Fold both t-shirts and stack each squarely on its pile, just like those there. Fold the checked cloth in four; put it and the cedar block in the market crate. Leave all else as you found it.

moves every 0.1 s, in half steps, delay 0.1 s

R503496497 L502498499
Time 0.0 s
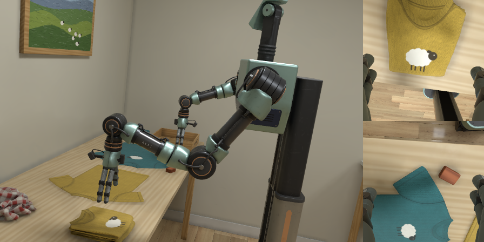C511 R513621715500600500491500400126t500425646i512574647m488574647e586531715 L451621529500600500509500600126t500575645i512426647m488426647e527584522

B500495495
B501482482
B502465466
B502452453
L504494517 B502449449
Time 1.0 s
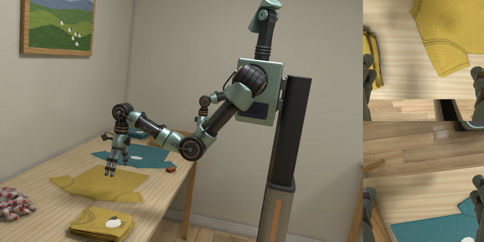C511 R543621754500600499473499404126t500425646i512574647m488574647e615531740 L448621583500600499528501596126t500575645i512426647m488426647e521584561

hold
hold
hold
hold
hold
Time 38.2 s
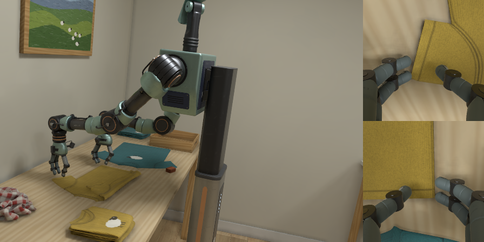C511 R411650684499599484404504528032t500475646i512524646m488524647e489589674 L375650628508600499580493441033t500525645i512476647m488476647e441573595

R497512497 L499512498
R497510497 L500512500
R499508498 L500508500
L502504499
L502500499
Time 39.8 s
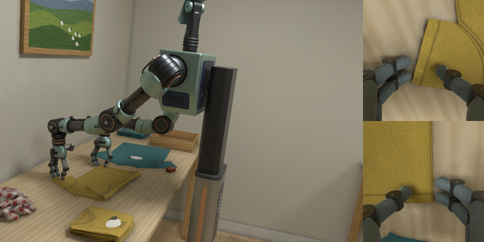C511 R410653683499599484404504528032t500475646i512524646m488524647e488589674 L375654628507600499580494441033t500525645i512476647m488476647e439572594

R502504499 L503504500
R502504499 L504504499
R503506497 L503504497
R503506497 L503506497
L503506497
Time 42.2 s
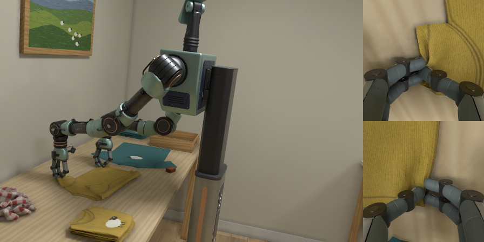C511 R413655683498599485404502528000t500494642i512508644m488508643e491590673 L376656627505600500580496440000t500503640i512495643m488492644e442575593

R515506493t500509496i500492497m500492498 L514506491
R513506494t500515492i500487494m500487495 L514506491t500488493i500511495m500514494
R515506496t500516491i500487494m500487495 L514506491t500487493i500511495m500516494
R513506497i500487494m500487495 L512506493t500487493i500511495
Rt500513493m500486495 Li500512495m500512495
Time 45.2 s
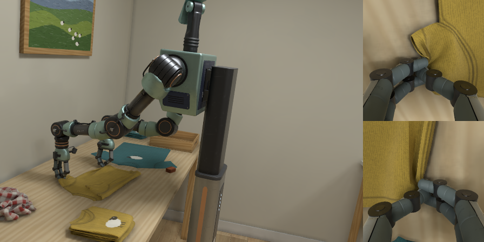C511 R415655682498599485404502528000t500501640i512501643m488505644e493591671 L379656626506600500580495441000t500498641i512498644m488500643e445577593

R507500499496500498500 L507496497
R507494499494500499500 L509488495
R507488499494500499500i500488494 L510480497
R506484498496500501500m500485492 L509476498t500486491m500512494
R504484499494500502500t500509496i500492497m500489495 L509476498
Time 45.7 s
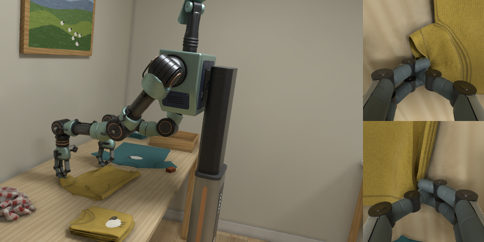C511 R416653682498598482404503528000t500501640i512501643m488504645e494591672 L380652625506600500580495441000t500497640i512500643m488502642e448580592

R504486499t500503499i500497499m500493497 L506478498
R503488500496500501500t500502500i500498500m500495498 L507484499
R502492499497500500500i500497499m500494497 L504490499
R503498500 Li500513493
Rt500503499i500496498m500495498
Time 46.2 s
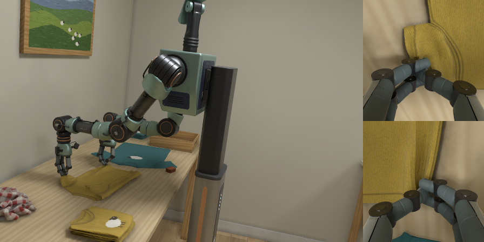C511 R416651681497598479404503528000t500500641i512502644m488502644e495592673 L381649625506600500580495441000t500497640i512500643m488502643e450580593

hold
Ri500495498
Rt500504498 Lt500486491
Rm500495498
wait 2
R500498500 L500498500501498502500
R500498500501500502500t500501500i500498499m500498499 Lt500491494i500509495m500507496
R500498500t500496502i500502501m500502501 L500500500503496500500t500501501i500501500m500499501
R499498498501500502500t500485504i500512502m500511502 L500500500503496500500t500516505i500487503m500485504
R499496498503500503500t500490504i500506502m500506502 L498500501503496500500t500512505i500492503m500490504
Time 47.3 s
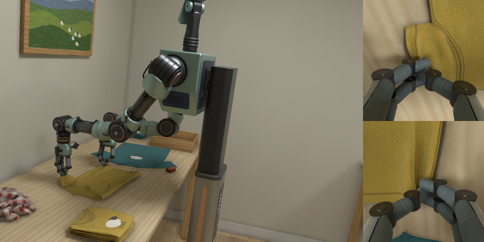C511 R416651682497598479404503528000t500499642i512503645m488503645e495592673 L380649625506600501582496442000t500498641i512499644m488500644e449580592

Rt500484503i500513501m500513501 L498500501503496500500t500519504i500485502m500484502
R500498500503500500500t500496501i500503501m500503501 L498500501503494500500t500512505i500493502m500492503
R498498501503500500500t500490500i500510500m500510500 L498500501501494502500t500520505i500486502m500483503
R498498501503500503500t500497500i500503500m500503500 L498498501503494503500t500505502i500496501m500495501
R500498500503500503500t500490500i500510500m500510500 L498498501504496502500t500511500i500489500m500489500
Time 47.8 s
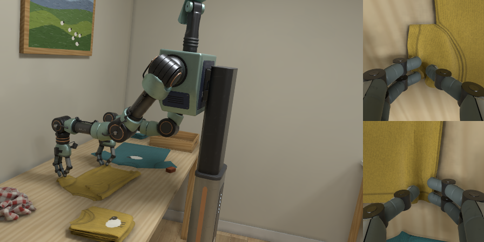C511 R415651682496598481404501528012t500485646i512514647m488514647e495592672 L380650626505600503584497445009t500513645i512488646m488488647e449580592

R500498500t500498500i500502500m500502500 L500500500503496500500t500502500i500498500m500498500
R499496498501502502500t500491500i500509500m500509500 L500500500503496500500t500509500i500491500m500491500
R499498498503502503500t500498500i500502500m500502500 L498500501501496502500t500502500i500497500m500498500
R500498500t500494500i500507500m500507500 L500500500501496502500t500508500i500492500m500492500
Rt500496500 L500498500
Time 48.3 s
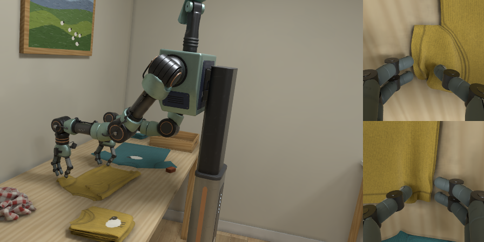C511 R415651682494598483404499529032t500475646i512524647m488524647e496592672 L379650626504600505586499449029t500524646i512478647m488478647e449581591

hold
R502498499
hold
hold
R502502499 L500502500
R503504497 L498506501
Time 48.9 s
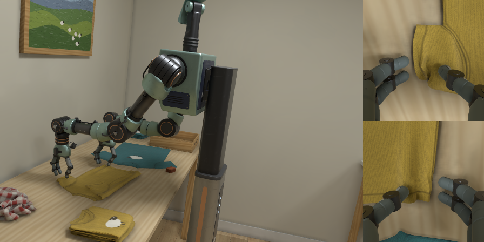C511 R414651682493598484404498528040t500471646i512528647m488528647e496592671 L379650626504600506586500450040t500529646i512472647m488472647e449580591

R503506497502500499500 L498508501
R503508497 L498510501
R500508497 L497508500
R502506496 L498506501
L498502501
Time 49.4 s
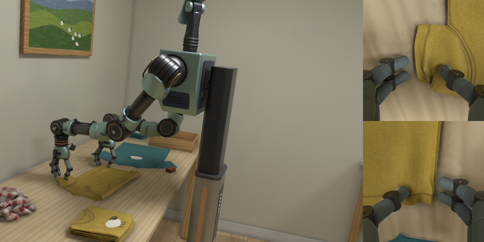C511 R414653682494599484404499528040t500471646i512528647m488528647e495592671 L377653627504600506586500450040t500529646i512472647m488472647e447579591

L501500502
hold
hold
R503500500 L503500500
R502504499 L503504500
R502508499 L502506499
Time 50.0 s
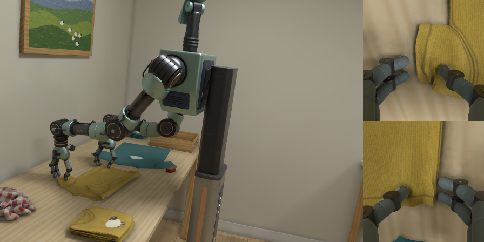C511 R415653681494599484404499528040t500471646i512528647m488528647e496592671 L377653627504600506586500450040t500529646i512472647m488472647e446579591

R500506497 L502506499
R502506499 L503508497
R502508499 L503508500
hold
L503508500
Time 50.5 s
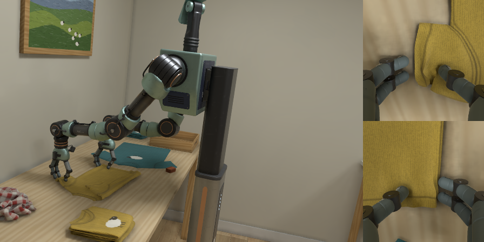C511 R414654681493599484404498528040t500471646i512528647m488527646e495591671 L377655627503600506586500450040t500529645i512472647m488472646e445578591

hold
Lt500499500
L504508499
hold
Rm500502501 Lm500499501
R503506497t500502499i500498499m500499500 Lt500498500i500502500m500501500
R506506498t500506499i500495499m500496500 L506508498t500494499i500505499m500504500
R507506497500500500500t500512497i500491498m500492498 L507508497t500488497i500510498m500509498
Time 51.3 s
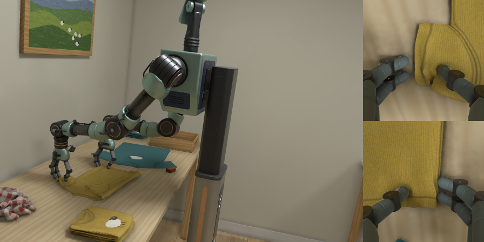C511 R414654681493599485404498528039t500472645i512527646m488527646e495591671 L377655627503600506586500450039t500529645i512473647m488472646e445578591

R509506495t500519494i500486496m500485496 L509506495t500480494i500515496m500516496
R510506497t500523491i500482494m500479494 L512506496t500482494i500514496m500517496
R510504497t500516494i500486496m500484496 L509504495t500483494i500514496m500516496
R509502498t500508498i500491499m500490499 L507502497t500491498i500509498m500509499
R507502497t500501502i500497501m500496501 L507502497t500498501i500504500m500503501
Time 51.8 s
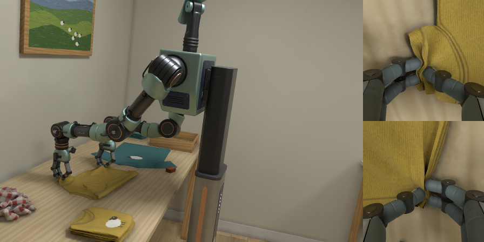C511 R416656681493599485404498528000t500494638i512510642m488511642e497592670 L378656626504600506586500449000t500507639i512490643m488490642e447580591

R507506497t500499502i500499501m500498501 L507504497t500501502i500501501m500501501
R509508495t500498502i500500501m500499501 L509506495t500503502i500500501m500500501
R509508495t500497502i500501501m500500501 L510508497t500503502i500499501m500500501
R512508496t500496502i500501501m500501502 L512508496t500504503i500499501m500499502
R512508496t500501501i500498500m500498501 Lt500501501i500502500m500502501
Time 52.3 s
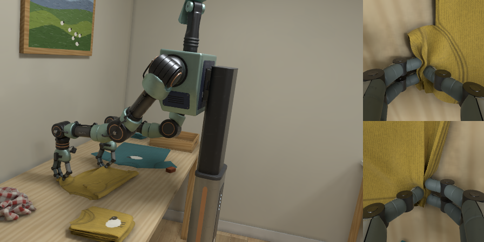C511 R416655680492599485404497528002t500492642i512510644m488511643e498592670 L379656626503600506586501449003t500509641i512490644m488489644e448580591

R512508496499500498500t500503499i500497499m500496500 L512510496500500497500t500497500i500504499m500504500
R512510496t500509496i500492497m500491498 L513510494t500492497i500509497m500509498
R512510496t500510495i500491496m500489497 Lt500491496i500509496m500510497
R513508497t500514493i500487495m500486495 L512508493t500486493i500513494m500514495
R513508497t500515492m500486495 L512508493i500513495
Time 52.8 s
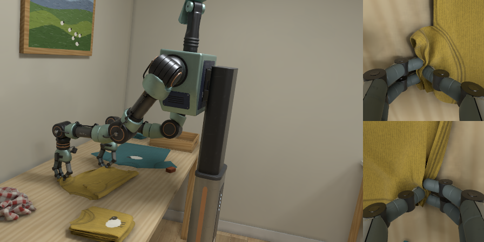C511 R417655680492599485404496528000t500494641i512508644m488509643e499592669 L380656626503600506586501449000t500507642i512492644m488490644e450581590

R512508496t500515492i500487494m500486495 L513508494t500485492i500514494m500515494
R512508496t500515492i500486494m500485495 L512508496t500484491i500515493m500516494
R512508496 L511508494
Rt500516491m500485494 L509508495i500515493
Ri500486493m500485494 Lt500483491
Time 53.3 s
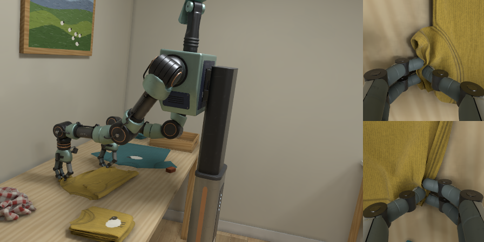C511 R418655680492599485404496528000t500494642i512507644m488508644e500593668 L381655625503600506586501449000t500506642i512492645m488491644e451582590

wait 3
R509506498497500500500 L509500495504500499500m500516493
R509500498495502504500 L512488496507498499500
R512494498492502506500 L513470494514496501500i500516493
R512486498492502509500i500485493 L518454493521494504500t500483490m500516493
R510478500490500513500m500485493 L525448490525492505500
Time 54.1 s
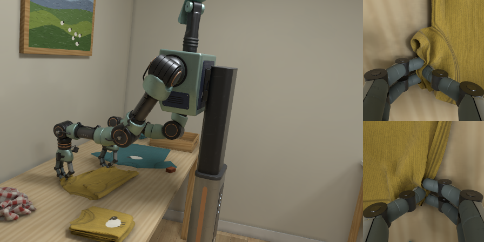C511 R419655679489598483405495529000t500494642i512507644m488508644e503593669 L382653625503599511587503451000t500506642i512493645m488491645e455585588

R510476497491500515500t500512494i500489495m500489495 L533448486526492507500t500482490i500516492m500517493
R513480497493500516500t500507498i500494498m500494498 L541454484526492510500
R515482496497500518500t500504499i500496499m500495499 L550462482522492511500
R519486495500500518500t500505498i500495498 L559470480517492515500m500517492
R521488494501500517500t500506498i500494498m500493498 L565478478515492516500
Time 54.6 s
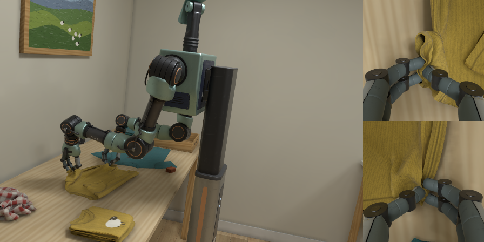C511 R422650679477594477406484530000t500494643i512508645m488508645e512595670 L391641622494594533589520460000t500506642i512493645m488492645e471593579

R521494494501498517500 L571490476515492516500
R521498494501498517500 L568502476515494516500
R521504494501498517500t500507497i500493497m500493497 L566514477515494516500
R518506493502498519500 L562522478514494517500
R516508495502498519500 L555530481512492518500
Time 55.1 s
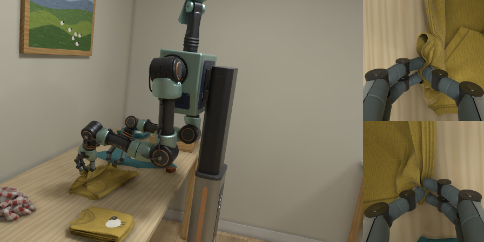C511 R427649677461589477410468529000t500494643i512507646m488508646e526595666 L409640615477586545587539470000t500506642i512493645m488492645e502594568

R515510496502500519500 L544536485509490521500
R513514497504500517500 L535542489506490521500i500517492
R509516498505500516500 L526544491505490519500
R506514498504500512500 L517538496504492515500t500482490
R504510499502500509500 L510530497503494510500
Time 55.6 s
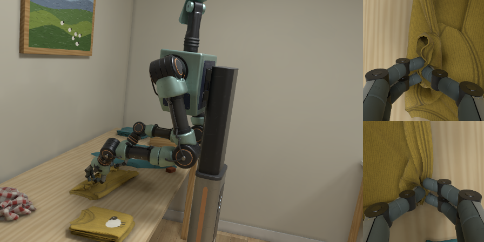C511 R429652676448583480416453527000t500494643i512507646m488508646e535594664 L418650612459577549581555481000t500506642i512493645m488492645e518590564

R504506499501500504500 L506516498
Rm500492497
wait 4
R500498500 L500500500
hold
hold
hold
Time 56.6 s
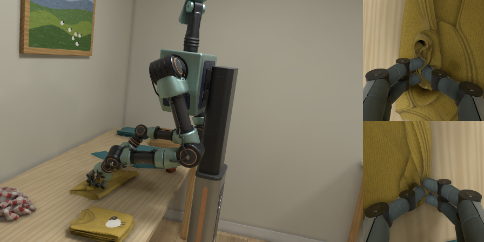C511 R429653676446582481417451526000t500494643i512507646m488508646e536593664 L419653612456575549580558483000t500506642i512493645m488492646e519589564

R500496500 L497492503499502498500
R499492498 L491484505497502497500
R496488501500500497500 L482472507496502495500
R494486502499500496500 L474462509496504495500
R491486502499500496500 L468460511497506493500
R491488502499500496500 L463462512497506493500
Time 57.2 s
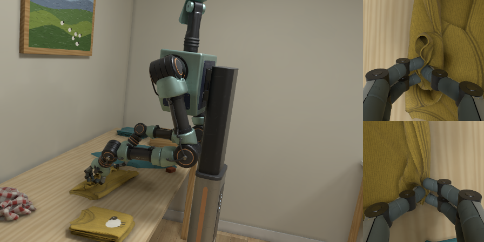C511 R428651676447583481416452527000t500494643i512507646m488508646e535594664 L416648613459578548581555480000t500506642i512493645m488492646e516591566

R490488503499500496500 L462468513495506491500
R490490503499500496500 L462476513494506489500
R490494503499500496500 L460486514494504489500
R487496503499500493500 L457494514494502489500
R485498504499500493500 L456502515494500487500
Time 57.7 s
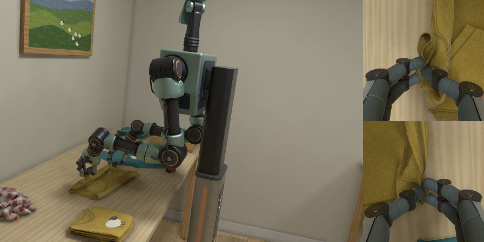C511 R425649677451585480414456527000t500494643i512507646m488508646e529595665 L405641617469583545584546473000t500506642i512493645m488492645e498595571

R482500507500502490500 L453504515493500485500
R482504507501502489500 L451506516492498484500
R481502505501502489500 L453508515490498485500
R484504505500502487500 L454514517490498485500t500481489
R484506505500502484500 L454520517490498485500
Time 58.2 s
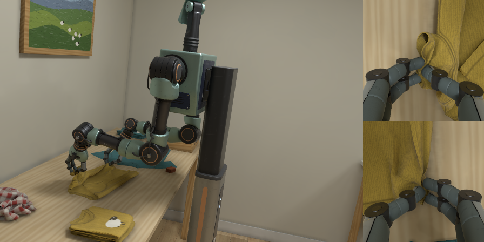C511 R421650679459589480411465528000t500494643i512507646m488508646e520595667 L392643621480590539590532471000t500506642i512493645m488492645e478594577

R484510505501502486500 L459526516491498486500
R483510504501500489500 L463528512491498489500
R491506502499500493500 L484518505495500494500
R500498500 L506504498
R510496497498500501500 L532492489503500503500
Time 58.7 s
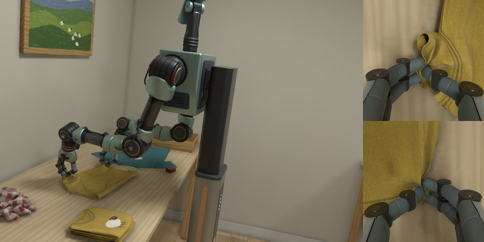C511 R417652680468593481408474529000t500494643i512507646m488508646e513595669 L384650624489594533593521470000t500506642i512493645m488492645e466591580

R515494496499500506500 L551488484505500509500
R515494496499498508500 L559488480509500514500
R513494497499498511500 L560492479511502517500
R513496497500500513500 L556496480511502517500
R512498496502500512500 L552500481511502517500
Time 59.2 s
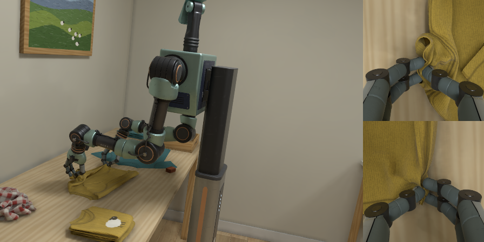C511 R419651679463591480409470528000t500494643i512507646m488508646e517595668 L395648621481591538591531471000t500506642i512493645m488492645e482595576

R513498494504500512500 L549500484510502518500
R513498494504500512500 L550500482510502518500
R516498495504500512500 L550500482507500518500
R515498496503500510500 L547504482505500516500
R515502496502500509500 L545510486504500515500
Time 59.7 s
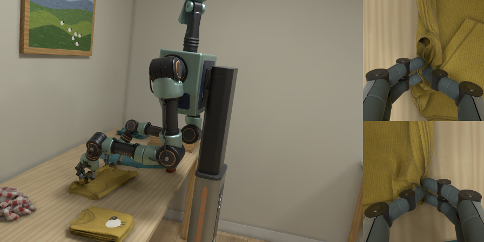C511 R423651678453587483413459527000t500494643i512507646m488508646e527595664 L409648616467583545584548473000t500506642i512493645m488492645e506593568

R510502497502500509500 L540516488504500512500
R507502497502500506500i500493497 L531514490505500509500
R506502498501500504500 L521510491502500506500
L511504494501500504500
hold
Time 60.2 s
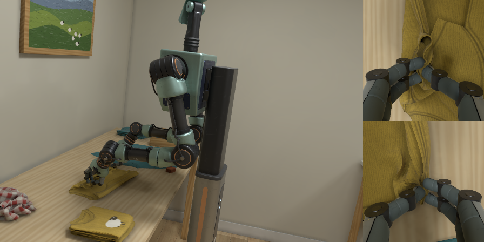C511 R424652678449584484416454527000t500494643i512507646m488508646e530594663 L416651613461578548579555475000t500506642i512493645m488492645e515591565

L503500500
hold
R502498499
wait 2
R504498499500500503500
R509500498 L503500500
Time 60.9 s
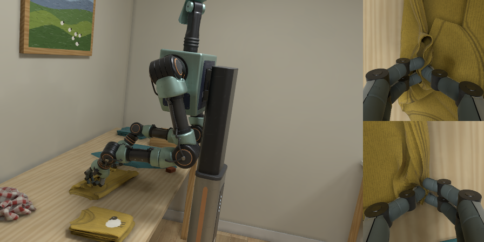C511 R425652678448584484416453527000t500494643i512507646m488508646e531594663 L417651613460578548579556475000t500506642i512493645m488492645e516591565

R513500497500498503500 L504500499500500503500
R515498496498498504500 L507500499
R515500496498498504500 L507500499501500504500
R510500497498498504500 L504500499503500503500
R506500498498498504500
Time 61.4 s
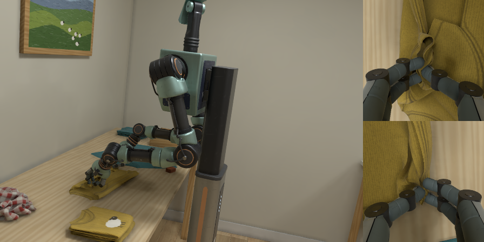C511 R427652677446582482417451526000t500494643i512507646m488508646e534594663 L418651613458577548578558475000t500506642i512493645m488492646e517590564

R504498499498498504500t500506498i500494498m500494498 L500498500501500502500t500485492i500514493m500515493
Rt500501500i500499499m500498499 Lt500495498i500505497m500506497
R500496500t500493502i500505501m500505501 L500496500t500507502i500495500m500496500
R498496501t500494502i500503501m500503501 L498496501t500507503i500495501m500496501
R497494500499500498500t500488502i500509501m500509501 L497494500499500498500t500513503i500490502m500491501
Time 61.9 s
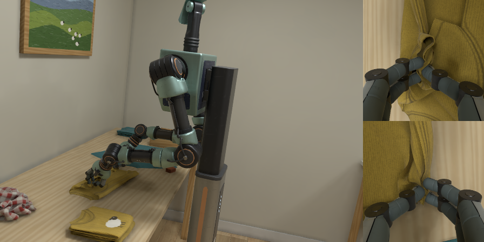C511 R428652677444581481418449526000t500492644i512508646m488509646e536594664 L417651613458576549577559476000t500507643i512492645m488491646e517590564

R497494500499500496500t500497500i500502500m500502500 L496494501498500494500t500507502i500495501m500496501
R497492500499500493500t500493500i500507500m500507500 L496492501497500493500t500507500i500493500m500494500
R497492503498502491500t500499500i500502500m500501500 L494492502498500491500t500501500i500498500m500498500
R497490503498502491500t500494500i500507500m500506500 L496490501497500490500t500504500i500495500m500494500
R497490503497500490500t500499500i500502500m500501500 L496490501497500487500t500501500i500498500m500498500
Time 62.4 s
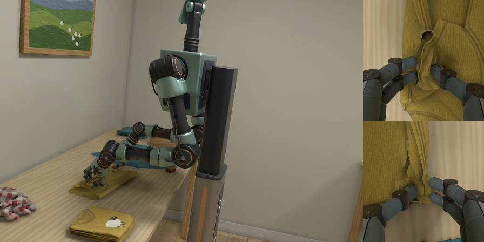C511 R427650677449583480415454527017t500482646i512516647m488516647e532594665 L416650613462579548581554475019t500519646i512482647m488483647e514591566

R497486500497500487500t500495500i500506500m500506500 L494486502496500485500t500504500i500495500m500495500
R496482501496500485500t500499500i500501500m500502500 L494482502495502484500t500501500i500499500m500499500
R496478501496500485500t500495500i500505500m500505500 L493476503493500482500t500504500i500496500m500496500
R496474501496500485500t500499500i500501500m500501500 L494474502495500481500t500502500i500499500m500499500
R498472501496500485500t500496500i500504500m500503500 L494474502495500484500t500503500i500497500m500497500
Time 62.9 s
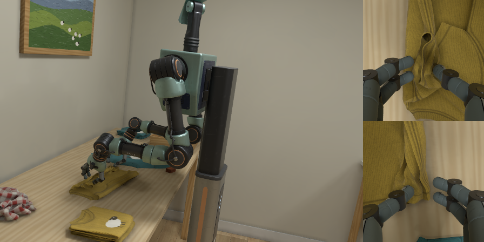C511 R426647677459588477411465528028t500477646i512522647m488522647e525595666 L415646614474586544587541472028t500523646i512478647m488478647e506593569

R500474500496500488500t500499500i500501500m500501500 L496476501497500487500i500499500m500499500
R500482500497500493500t500497500i500502500m500503500 L498480501497500490500t500502500i500498500m500498500
R500486500498500494500 L500486500497500493500
Rt500499500 L500490500
Ri500501500
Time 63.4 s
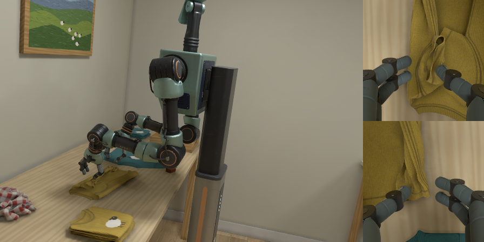C511 R426642677466591475408473529033t500474646i512524647m488525647e521595668 L414641614482589541591531471033t500526646i512476647m488476647e501594571

hold
hold
L497498503499502496500
R502498499 L491498505500502490500
L485500510497502484500
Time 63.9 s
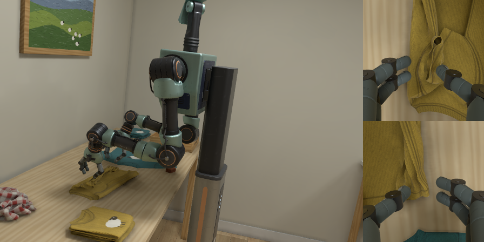C511 R426642677466591475408474529034t500474646i512525647m488525647e521595668 L413641614484590541591530471034t500526646i512475647m488475647e500595571

L483502511496502480500
L483500514497502474500
L484500513496502470500
L490502510495502468500
L492504506493502469500
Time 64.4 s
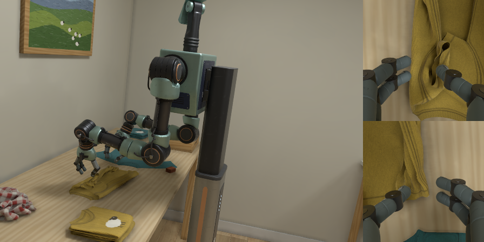C511 R425642677466591475408474529034t500474646i512525647m488525647e521595668 L409641617503592538594510469034t500526646i512475647m488475647e484595573

L495506504492502471500
L500510503489502470500
L507524499486502473500
L516534497485502476500
L525528493486502480500
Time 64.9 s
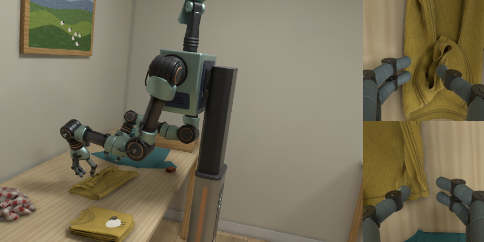C511 R425642677466591475408474529034t500474646i512525647m488525647e521595668 L410646618530591528592480468034t500526646i512475647m488475647e467592578

L531512490491502486500
L538502487498500494500
L546498483504498499500
L550498482506498501500
L549498481507498502500
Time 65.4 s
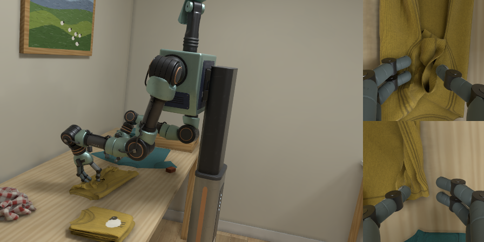C511 R425642677466591475408474529034t500474646i512525647m488525647e521595668 L418649616538589525590471468034t500526646i512475647m488475647e471593577

L547500482506498501500
L546500483504500499500
L549498484503500495500
L549498484
L546498483
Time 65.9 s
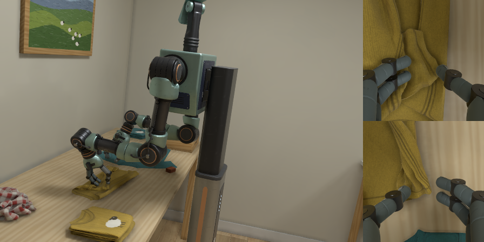C511 R425642677466591475408474529034t500474646i512525647m488525647e521595668 L431649611538588529590471468034t500526646i512475647m488475647e486596570

L543496486503500500500
L537492488504500505500
L532486489503500507500
L526476491504500512500
L521468494504500512500
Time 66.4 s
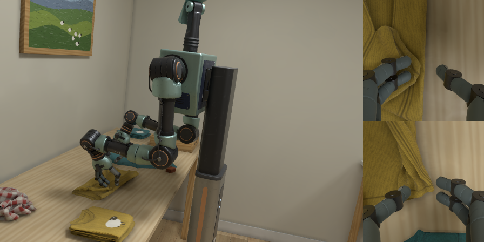C511 R425642677466591475408474529034t500474646i512525647m488525647e521595668 L440647607535588531591475468034t500526646i512475647m488475647e498595567

L515470496503500510500
L509478498502500506500
L504488499501500504500
hold
hold
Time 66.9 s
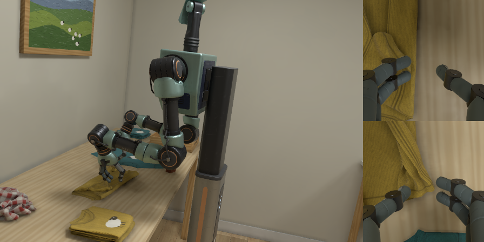C511 R425642677466591475408474529034t500474646i512525647m488525647e521595668 L443641607529590533593483467034t500526646i512475647m488475647e502594567

R501498502502500499500m500499500 L497498497498500501500t500501500i500499500m500499500
R498500501500500497500t500501500i500499500 L492498496497500503500t500504500i500496500m500496500
R497502503501500494500 L484500493495500507500
R494504505501502492500m500499500 L478502492494500508500i500497500m500497500
R491502505502502490500t500501500i500499500m500499500 L474502487492502509500t500504500i500496500m500496500
